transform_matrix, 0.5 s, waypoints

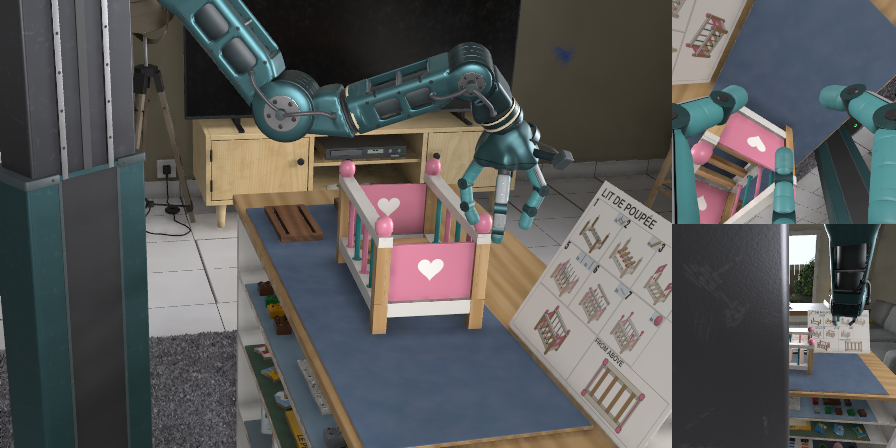R 520 303 265, 0 0 -100, -51 -86 0, 69, tips 0 -43 153, 37 21 153, -37 22 152. Base. Camera 1214 -927 795, -59 72 -36, 76 65 4
matrix: 0.862 -0.507 0.001 0.520 -0.507 -0.862 0.004 0.303 -0.001 -0.003 -1.000 0.265; gripper: 0.069; thumb: 0.000 -0.043 0.153; index: 0.037 0.021 0.153; middle: -0.037 0.022 0.152
base: 0.000 0.000 0.000

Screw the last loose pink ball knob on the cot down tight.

done
